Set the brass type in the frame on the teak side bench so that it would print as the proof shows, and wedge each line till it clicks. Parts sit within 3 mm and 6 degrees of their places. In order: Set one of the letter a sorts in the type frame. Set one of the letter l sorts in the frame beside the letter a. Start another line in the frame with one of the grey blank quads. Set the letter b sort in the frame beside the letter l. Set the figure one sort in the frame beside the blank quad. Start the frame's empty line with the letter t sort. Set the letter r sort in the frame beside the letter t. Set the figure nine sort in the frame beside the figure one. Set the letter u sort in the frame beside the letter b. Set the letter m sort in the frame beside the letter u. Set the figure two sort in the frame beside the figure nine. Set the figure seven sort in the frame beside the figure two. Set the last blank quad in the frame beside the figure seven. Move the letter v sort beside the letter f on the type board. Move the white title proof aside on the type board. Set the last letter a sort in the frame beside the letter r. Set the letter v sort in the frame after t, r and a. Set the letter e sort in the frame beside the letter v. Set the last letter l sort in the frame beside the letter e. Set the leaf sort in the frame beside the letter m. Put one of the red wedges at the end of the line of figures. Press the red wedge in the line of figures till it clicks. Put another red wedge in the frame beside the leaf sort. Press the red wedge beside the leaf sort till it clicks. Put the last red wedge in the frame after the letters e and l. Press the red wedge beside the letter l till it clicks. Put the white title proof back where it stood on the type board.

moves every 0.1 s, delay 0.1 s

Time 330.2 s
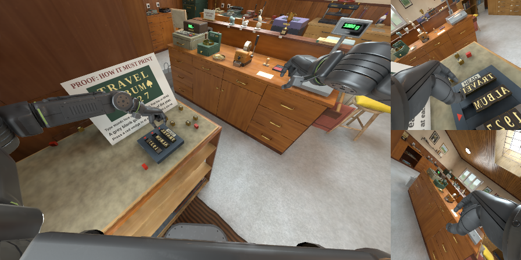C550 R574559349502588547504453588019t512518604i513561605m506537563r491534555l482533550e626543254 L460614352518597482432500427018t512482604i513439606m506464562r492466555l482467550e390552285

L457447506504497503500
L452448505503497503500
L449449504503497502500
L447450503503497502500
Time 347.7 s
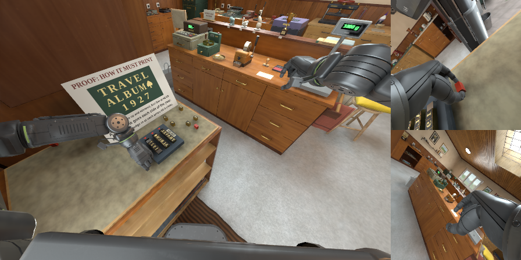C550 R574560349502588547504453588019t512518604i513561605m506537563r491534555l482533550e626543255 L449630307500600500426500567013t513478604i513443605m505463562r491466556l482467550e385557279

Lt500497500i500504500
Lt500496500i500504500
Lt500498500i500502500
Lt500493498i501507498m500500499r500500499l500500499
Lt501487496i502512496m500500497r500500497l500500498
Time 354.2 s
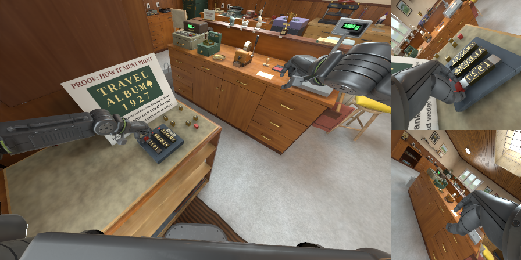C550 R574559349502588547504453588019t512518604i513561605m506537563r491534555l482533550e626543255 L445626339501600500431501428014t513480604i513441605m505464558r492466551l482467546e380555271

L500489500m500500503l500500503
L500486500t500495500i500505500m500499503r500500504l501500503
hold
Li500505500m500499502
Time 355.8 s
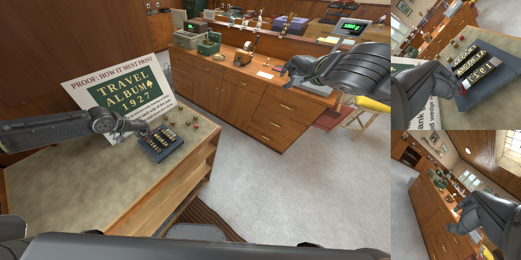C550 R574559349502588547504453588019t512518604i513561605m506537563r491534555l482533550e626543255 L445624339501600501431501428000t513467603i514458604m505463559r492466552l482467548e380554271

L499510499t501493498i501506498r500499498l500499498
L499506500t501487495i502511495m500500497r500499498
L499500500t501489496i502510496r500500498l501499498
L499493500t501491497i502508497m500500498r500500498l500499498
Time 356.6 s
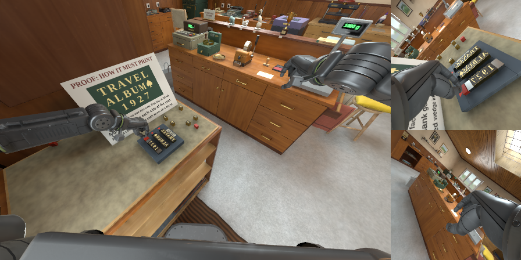C550 R574559349503588547504453588019t512518604i513561605m506537563r491534555l482533550e626543255 L445620339501600501431501428000t513466603i514456604m505463555r492466549l482466544e380554270

Lm500500505l500501504
L500499499
L500499499m500500502r500500502l500500501
L500497499500499500500t500504500i500497500l500500501
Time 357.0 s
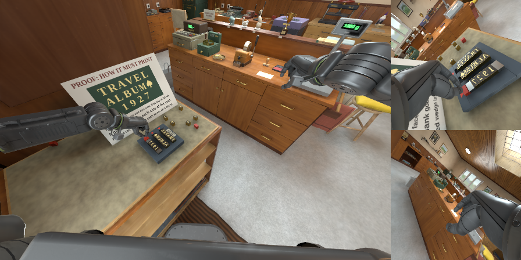C550 R574559349502588547504453588019t512518604i513561605m506537563r491534555l482533550e626543255 L445619339501600500431501428000t513468604i513453605m505463560r492466553l482467548e380553269

L500485503500493500500t500509500i499491500m500500502
L498471508500485499500t500514500i499487500r500500501l501501501
L495454515500479499500e501486500
L490443520499476498500e502482501
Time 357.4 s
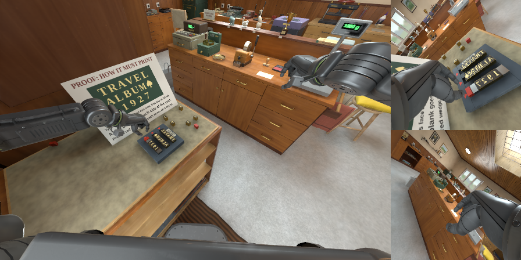C550 R574559349502588547504453588019t512518604i513561605m506537563r491534555l482533550e626543255 L444612341502600500440501420015t513480604i513441605m505463562r492466555l482467550e379552269

L484437522499476497500e502481500
L478435522498475497500
L472435521498475497500
L467436519498475497500
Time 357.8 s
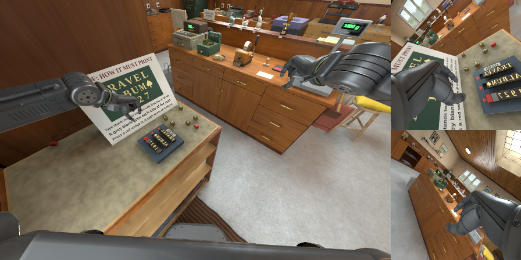C550 R574559349502588547504453588019t512518604i513561605m506537563r491534555l482533550e626543255 L438592349505600499465501406019t513483604i513439605m505463562r492466555l482468550e380546269

L462440516498475497500
L458445513498475497500
L454450510497474498500
L451455508497474498500e502485497
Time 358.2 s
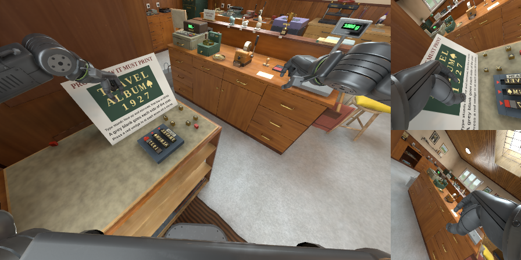C550 R574559349502588547504453588019t512518604i513561605m506537563r491534555l482533550e626543255 L425574354509600499492499400019t513483604i513439605m505463562r492466555l482468550e380542267

L448460505497474499500
L446466502497474499500
L444473500497475500500
L443478498497475500500e501488494
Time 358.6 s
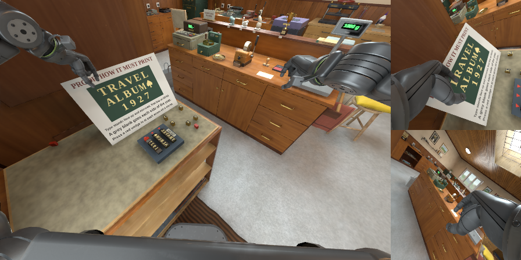C550 R574559349502588547504453588019t512518604i513561605m506537563r491534555l482533550e626543255 L408562356511599498521496402019t513483604i513439605m505463562r492466555l482468550e380539266

L442484496497474500500e501486493
L442489493497474501500e500489493
L442495491497474501500e500490494
L442501490497474502500e500491493
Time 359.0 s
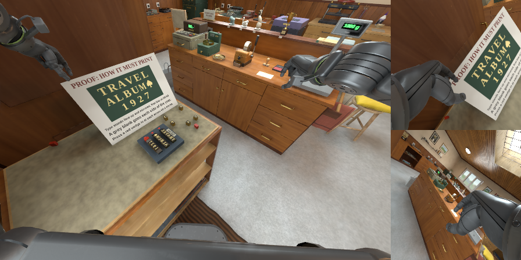C550 R574559349502588547504453588019t512518604i513561605m506537563r491534555l482533550e626543255 L390557354513599498547492412019t513483604i513439605m505463562r492466555l482468550e380535263

L443508489497474502500e500492493
L444513488497474503500e500494494
L446519486497475503500e499497495
L448523485497475504500
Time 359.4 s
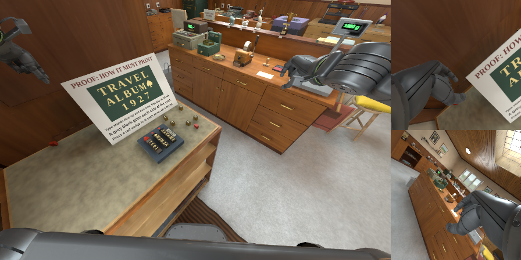C550 R574559349502588547504453588019t512518604i513561605m506537563r491534555l482533550e626543255 L372561351512599498570491430019t513483604i513439605m505463562r492466555l482468550e380533261

L449529484497475504500
L451534484497474504500
L454540484498474504500
L456544484498474504500
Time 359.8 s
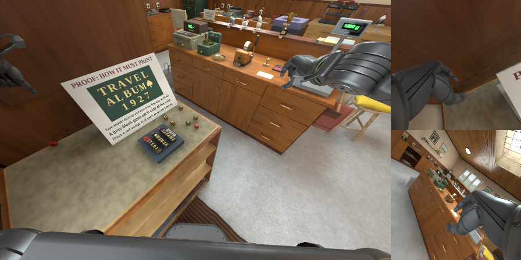C550 R574559349502588547504453588019t512518604i513561605m506537563r491534555l482533550e626543255 L356571346509600499588491452019t513483604i513439605m505463562r492466555l482468550e378536260

L460549483498474504500
L463553483499475504500e497520506
L467558483499475504500e498522508
L470561484499475505500e500522511
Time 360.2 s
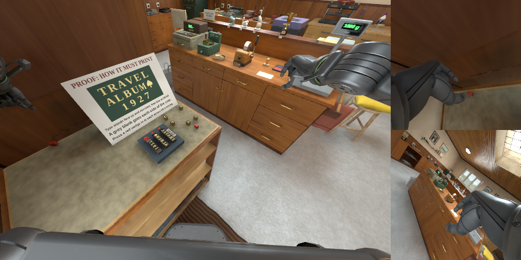C550 R574559349503588547504453588019t512518604i513561605m506537563r491534555l482533550e626543255 L344587342506600499598494479019t513483604i513439605m505463562r492466555l482468550e378542261

L475564485500474504500e502522515
L480565486500475504500e505519519
L486561488500477503500
L490554491500480503500
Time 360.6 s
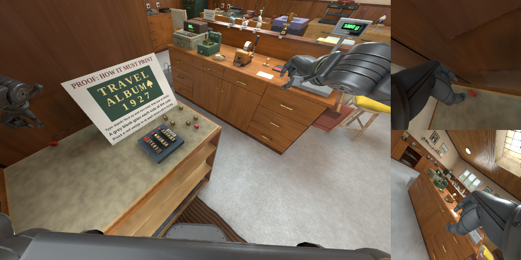C550 R574559349503588547504453588019t512518604i513561605m506537563r491534555l482533550e626543255 L336608338502600499600498507019t513483604i513439605m505463562r492466555l482468550e379549267

L494544493500482503500
L498535495501484502500
L500522497501489501500
hold
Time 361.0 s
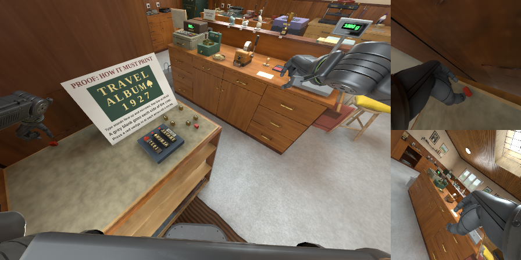C550 R574559349503588547504453588019t512518604i513561605m506537563r491534555l482533550e626543255 L334621336500600500597500525019t513483604i513439605m505463562r492466555l482468550e382553273

L501503498
hold
hold
hold
hold
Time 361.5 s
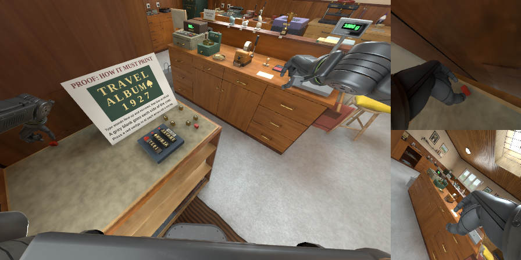C550 R574559349503588547504453588019t512518604i513561605m506537563r491534555l482533550e626543255 L335622336500600500596500527019t513483604i513439605m505463562r492466555l482468550e382553274

hold
L501498499
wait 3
L501509498500498500500
L500518497499496500500
L500522497
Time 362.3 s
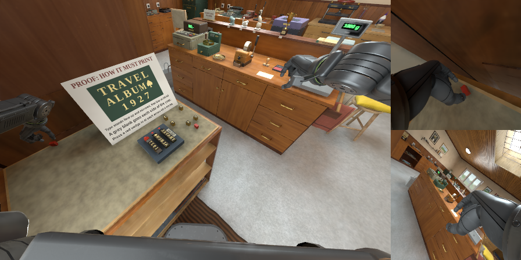C550 R574559349503588547504453588019t512518604i513561605m506537563r491534555l482533550e626543255 L335624336500600500596500529019t513483604i513439605m505463562r492466555l482468550e382554275

L500518498
L501511499
hold
hold
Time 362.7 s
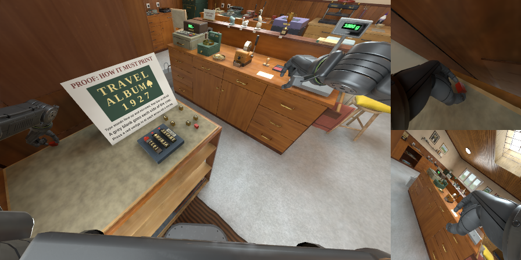C550 R574559349503588547504453588019t512518604i513561605m506537563r491534555l482533550e626543255 L334629335500600499595500530019t513483604i513439605m505463562r492466555l482468550e384557277

Lt500498500i500501500
Lt500495499i500505499
Lt500498500i500502500
Lt500496500i500504500
Li500503501
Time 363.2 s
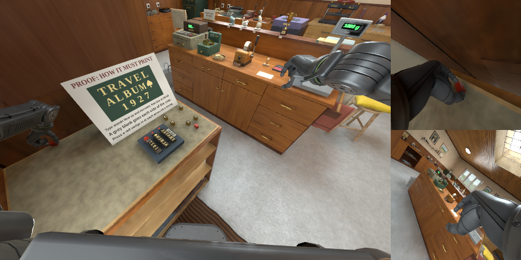C550 R574559349503588547504453588019t512518604i513561605m506537563r491534555l482533550e626543255 L335630336500600499595500530014t513480604i513442605m505463562r492466555l482468550e384557277

Li500504500
Lt500497500i500505500
Li501506500
Lt500499500i500503499
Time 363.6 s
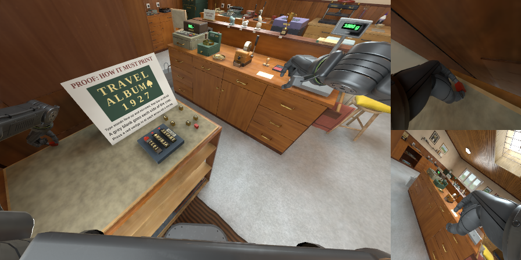C550 R574559349503588547504453588019t512518604i513561605m506537563r491534555l482533550e626543255 L335630336500600499595500530010t513477604i513446606m505463562r492466555l482468550e384557277

Lt500493498i501508497m500500499r500500499l500499499
Lt501487496i502512495m500500497r500500497l500500498
Lt501485495i502513495
L500498499t501485496i502513496m500500497l501500498
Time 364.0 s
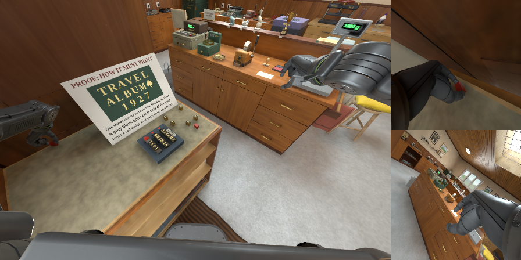C550 R574559349503588547504453588019t512518604i513561605m506537563r491534555l482533550e626543255 L335630336500600499595500530008t513476604i513447605m505463560r492466553l482467548e384557277

L500493498m500500497r500500498l501500498
L501487499r500500498
L501479499i502514495m500500497r500500498l500500498
L501471499500501500500
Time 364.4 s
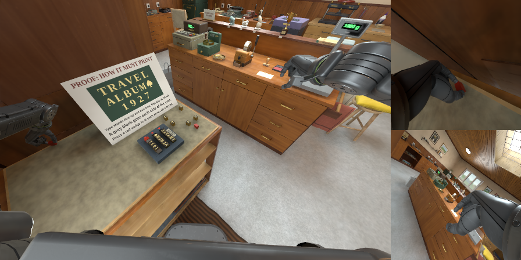C550 R574559349503588547504453588019t512518604i513561605m506537563r491534555l482533550e626543255 L335627336500600499595500530008t513476604i513447605m505463557r492466551l483467546e383555276

L500463502500508500500m500500498r499500498l500500498
L501456505500516500500m500500498r499500498
L503448509499522499500
L507441511499524499500
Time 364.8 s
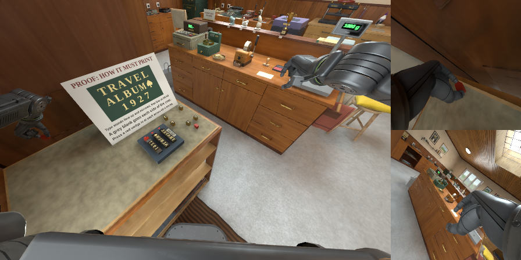C550 R574559349503588547504453588019t512518604i513561605m506537563r491534555l482533550e626543255 L335614337500600499599500517008t513476604i513447605m506463554r491466549l482467544e380551270

L512438513498525499500m500499498r500499499l500499499
L516437513498525499500
L520439513498526498500e499479491
L524441512498526498500e501474493
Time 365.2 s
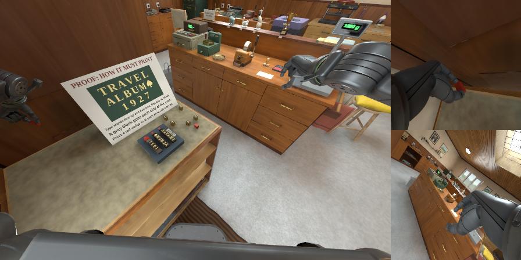C550 R574559349503588547504453588019t512518604i513561605m506537563r491534555l482533550e626543255 L339594342501600497599498489009t513476604i513447605m506462552r492466548l482466543e379546265

L529445511498526498500e502473494
L533448509498525498500e503474495
L536453508498525497500e504475494
L539456507499525497500e504477494
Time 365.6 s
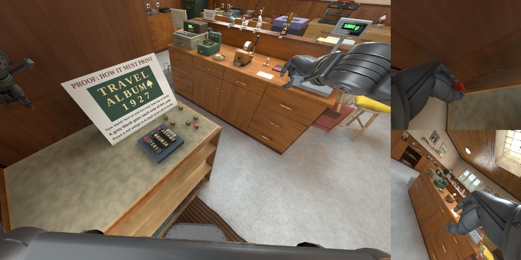C550 R574559349503588547504453588019t512518604i513561605m506537563r491534555l482533550e626543255 L349577345502600494592496462009t513476604i513447605m506462552r492466548l482466543e379538263

L542461506499525497500e504479494
L545466505499525497500e504482495
L548471504499526497500e503486496
L551475503499526497500e502490497
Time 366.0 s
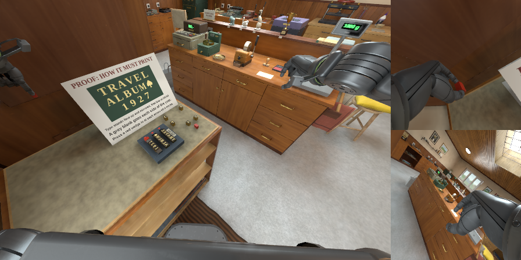C550 R574559349503588547504453588019t512518604i513561605m506537563r491534555l482533550e626543255 L362566347503600492578493438009t513476604i513447605m506462552r492466548l482466543e380532261

L553480502500526497500e501493497
L556485502500525497500
L558491501500525496500
L559496500500525496500
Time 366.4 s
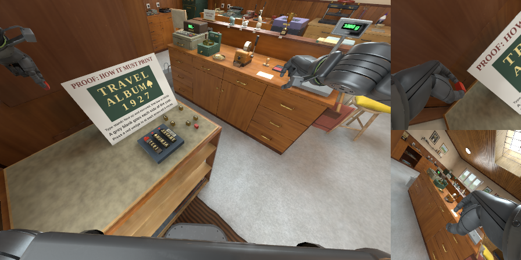C550 R574559349503588547504453588019t512518604i513561605m506537563r491534555l482533550e626543255 L380560348503600491557491418009t513476604i513447605m506462552r492466548l482466543e380530260

L560501499501526496500
L561506498501526497500
L562512497502525497500
L562517497502525497500
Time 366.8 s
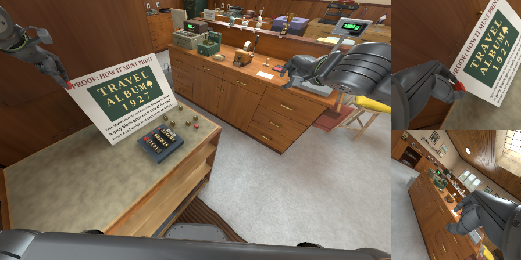C550 R574559349503588547504453588019t512518604i513561605m506537563r491534555l482533550e626543255 L399562348503600490531490406009t513476604i513447605m506462552r492466548l482466543e380531260

L562524496502525497500
L561529496502526497500
L561534496503526497500e501513513
L559539496503525497500e501516515
